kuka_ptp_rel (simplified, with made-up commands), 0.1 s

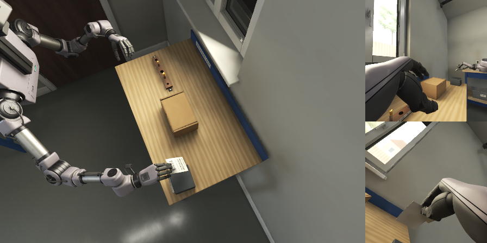R joints 28 47 77 102 -25 -55, 693 -526 1004, 83 16 -53, 52 11 84, 0, tips 15 42 124, 21 52 126, 5 54 125, -11 49 121, -28 48 109. L joints 13 21 124 76 -61 5, 513 125 1007, 12 -83 -55, -76 28 -59, 68, tips 15 -6 124, 24 -88 126, 5 -88 125, -14 -88 122, -36 -86 109. Torso joints 363. Base. Camera 768 -706 2026, 2 36 -93, 99 -14 -3

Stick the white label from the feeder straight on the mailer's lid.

R: PTP_REL {A1 -0.14, A2 -2.89, A3 2.40, A4 -8.15, A5 0.19, A6 6.13}
L: PTP_REL {A1 0.02, A2 -0.12, A3 -0.01, A4 -0.08, A5 -0.06, A6 -0.01}
L: GRIP(67.3)
